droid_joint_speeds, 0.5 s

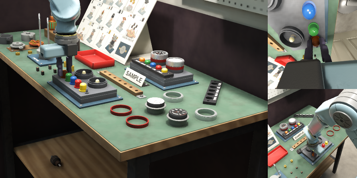R joints -28 30 -27 124 16 37 63, 467 44 49, 0 0 -100, -100 1 0, 18. Torso joints 502. Camera -80 -1146 496, 52 78 -36, 84 -55 3

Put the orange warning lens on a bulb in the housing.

[0.00, 0.00, 0.00, 0.00, 0.01, 0.00, 0.00, 0.55, 0.000]
